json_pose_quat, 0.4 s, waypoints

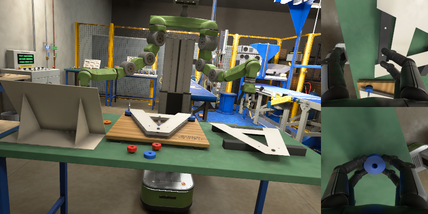R 386 -626 14, 0 0 -100, -86 52 0, 31, tips 18 -23 146, 18 24 146, -18 24 146, -18 -23 146. L 473 403 162, 0 0 -100, 100 -2 0, 90, tips 18 23 146, 18 -83 143, -18 -84 142, -18 23 146. Base. Camera 1769 -138 402, -98 1 -21, -1 100 8
{"right": {"position": [0.386, -0.626, 0.014], "rotation": [0.003, 0.492, -0.871, 0.000], "gripper": 0.031, "thumb": [0.018, -0.023, 0.146], "index": [0.018, 0.024, 0.146], "middle": [-0.018, 0.024, 0.146], "ring": [-0.018, -0.023, 0.146]}, "left": {"position": [0.473, 0.403, 0.162], "rotation": [0.001, 0.714, 0.700, 0.000], "gripper": 0.090, "thumb": [0.018, 0.023, 0.146], "index": [0.018, -0.083, 0.143], "middle": [-0.018, -0.084, 0.142], "ring": [-0.018, 0.023, 0.146]}, "base": [0.000, 0.000, 0.000]}

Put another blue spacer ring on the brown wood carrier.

{"right": {"position": [0.387, -0.627, 0.024], "gripper": 0.016, "thumb": [0.018, -0.012, 0.142], "index": [0.018, 0.007, 0.141], "middle": [-0.018, 0.008, 0.141], "ring": [-0.018, -0.008, 0.140]}, "left": {"ring": [-0.018, 0.022, 0.146]}}
